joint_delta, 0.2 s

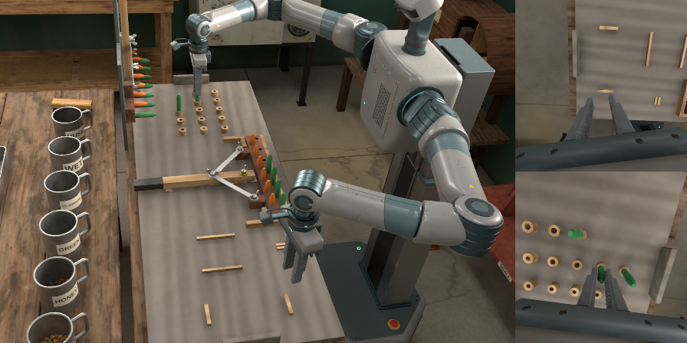R joints 82 61 -85 91 -94 89 -149, 616 -454 82, 0 0 -100, 0 -100 0, 16. L joints 115 75 -111 105 -83 91 -141, 517 513 181, 0 -1 -100, 19 -98 1, 34. Torso joints 745. Base. Camera 861 1321 1204, -21 -74 -64, -97 21 8

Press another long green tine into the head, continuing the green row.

R500499500500500501500484 B500500500
